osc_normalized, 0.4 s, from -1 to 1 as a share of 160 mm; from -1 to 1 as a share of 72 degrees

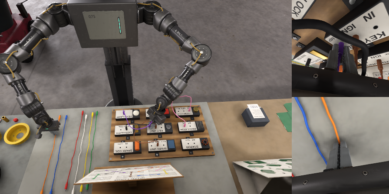R 527 -370 12, 0 -1 -100, 2 -100 1, 3. L 539 231 66, 27 -38 -88, 81 59 0, 10. Base. Camera 1060 174 1032, -61 3 -79, 5 100 0

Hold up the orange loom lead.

[0.000, 0.000, 0.000, 0.000, 0.000, 0.000, 0.99, 0.000, 0.001, 0.064, 0.000, 0.000, 0.000, 0.99, 0.000, 0.000, -0.001]
